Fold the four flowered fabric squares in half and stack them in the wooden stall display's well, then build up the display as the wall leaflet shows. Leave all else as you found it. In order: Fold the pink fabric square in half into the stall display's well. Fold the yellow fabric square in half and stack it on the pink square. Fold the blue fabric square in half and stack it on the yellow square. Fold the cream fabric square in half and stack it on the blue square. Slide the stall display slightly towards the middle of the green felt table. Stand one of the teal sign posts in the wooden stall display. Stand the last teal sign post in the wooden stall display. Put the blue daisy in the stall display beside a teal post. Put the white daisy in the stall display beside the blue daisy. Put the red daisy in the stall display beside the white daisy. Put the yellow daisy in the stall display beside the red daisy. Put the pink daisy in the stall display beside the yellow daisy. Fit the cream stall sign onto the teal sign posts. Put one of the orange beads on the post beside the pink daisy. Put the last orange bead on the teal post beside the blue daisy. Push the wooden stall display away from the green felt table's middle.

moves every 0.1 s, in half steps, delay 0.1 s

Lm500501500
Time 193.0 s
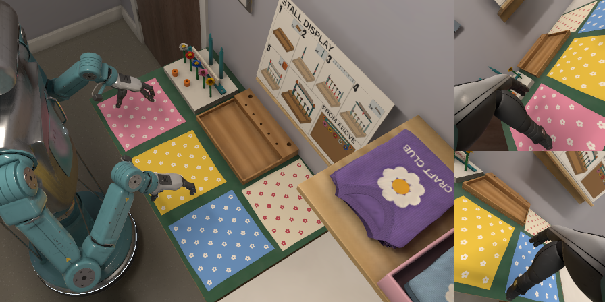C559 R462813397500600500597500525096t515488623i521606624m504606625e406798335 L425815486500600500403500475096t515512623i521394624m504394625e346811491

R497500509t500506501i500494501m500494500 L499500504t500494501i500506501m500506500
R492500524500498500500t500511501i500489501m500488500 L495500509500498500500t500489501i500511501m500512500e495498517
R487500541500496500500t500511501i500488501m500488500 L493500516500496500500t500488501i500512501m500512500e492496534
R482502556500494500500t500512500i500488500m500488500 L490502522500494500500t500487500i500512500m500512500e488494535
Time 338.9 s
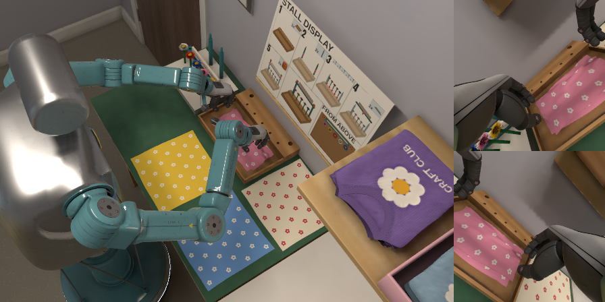C559 R526819443500600500586500552028t515525625i521569625m504568625e488783360 L500819485500600500414500448028t515475624i521432626m505431625e409782491

R465506484m500503500 L465504488500502500500i500497500
R453508478500502498500 L454506484
R447508475t500499500 L448510481500502500500t500501500
R438512470500502500500 L439512476500502500500
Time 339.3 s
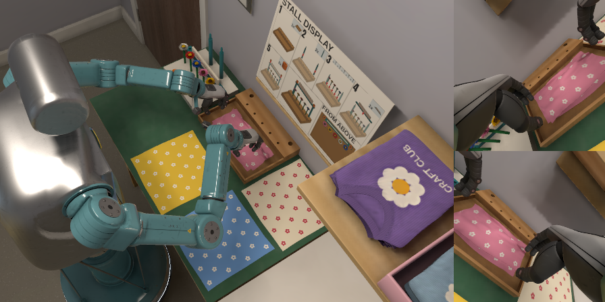C559 R518820440501600500586499551040t515520624i521575625m504575625e486786356 L493820482501600500414501449040t515480624i521426626m505426625e403785493

R435514467e484520466 L436512471500502500500e451514513
R434514463498502500500e483518464 L435514465
R434516461e482520465 L436516463
R434518461 L436516461
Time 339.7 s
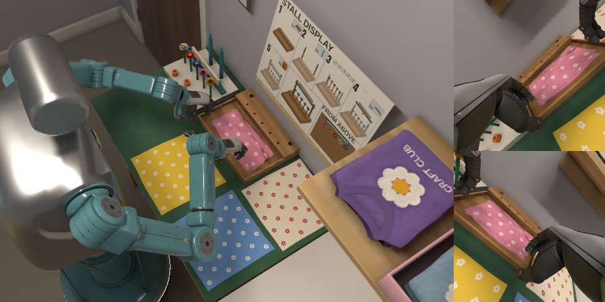C559 R507822434501600501586499550041t515519624i521575625m504575625e482791348 L482822478501600501413501450041t515481624i521425626m505425625e393789495

R436518461 L436516461
R434518461 L434520461
R436522461 L436522463
R439526464 L439526464
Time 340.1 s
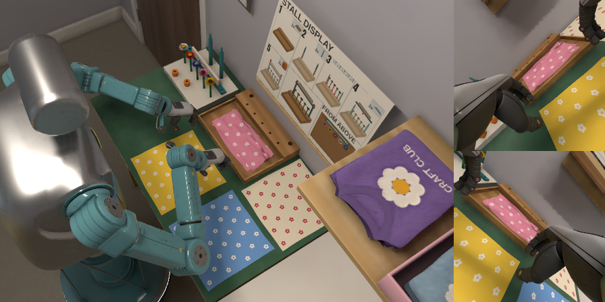C559 R491826424501600500587499550041t515519624i521575625m504575625e476796341 L466826468501600500413501450041t515481624i521425626m505425625e384793495

R445528467 L443530465
R450534470e476510470 L450534468500502502500e462508494
R455538474e479508471 L457538473e467506496
R468540479 L466538480
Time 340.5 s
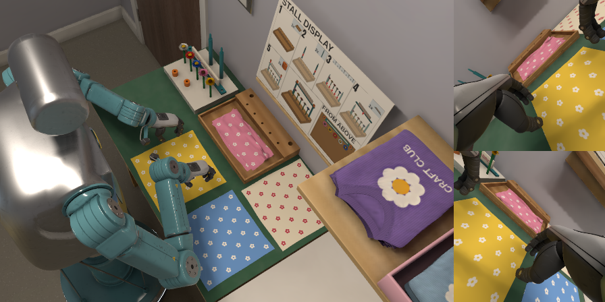C559 R479832417501600500587499550041t515519624i521575625m504575625e471799334 L454832461501600501413501450041t515481624i521425626m505425625e375796493

R477538486 L477538486
R486534492 L488534492
R493530495 L493530495
R498522498 L496524499
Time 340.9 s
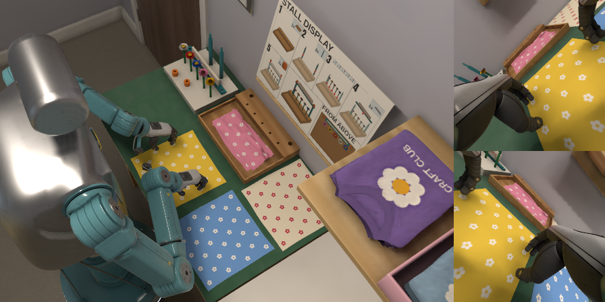C559 R474840414501600500587499550041t515519624i521575625m504575625e467801330 L449840458500600501413501451041t515481624i521425626m505425625e370798491

R500518498 L498518500
L500510500
R500504500
hold
